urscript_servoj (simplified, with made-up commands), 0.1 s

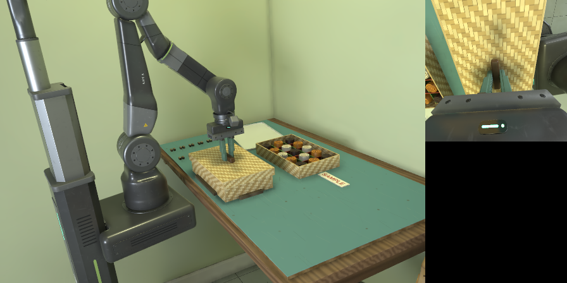R joints 8 12 120 0 47 90, 323 -100 94, 0 0 -100, -99 14 0, 15. Torso joints 427. Base. Camera -274 -1042 554, 47 81 -34, 84 -53 -10
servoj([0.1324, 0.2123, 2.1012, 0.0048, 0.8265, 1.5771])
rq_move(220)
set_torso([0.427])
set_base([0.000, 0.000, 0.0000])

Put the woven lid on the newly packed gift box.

servoj([0.1330, 0.2288, 2.1091, 0.0046, 0.8013, 1.5764])
rq_move(255)
